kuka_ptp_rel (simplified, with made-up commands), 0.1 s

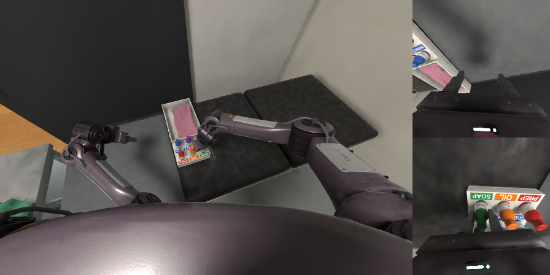R joints 61 13 -94 74 -56 -31 113, 494 23 77, 23 12 -97, -47 88 -1, 31. L joints 15 -11 53 102 -66 -87 7, 482 390 173, 42 -4 -91, 9 100 0, 78. Torso joints 781. Base. Camera 124 2 779, 52 1 -85, 1 -100 0

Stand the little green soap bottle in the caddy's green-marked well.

R: PTP_REL {A1 -0.05, A2 -0.02, A3 -0.05, A4 -0.15, A5 0.14, A6 0.05, A7 -0.14}
R: GRIP(28.5)
L: PTP_REL {A1 -0.01, A2 0.04, A3 -0.05, A4 -0.04, A5 0.03, A6 0.02, A7 0.02}
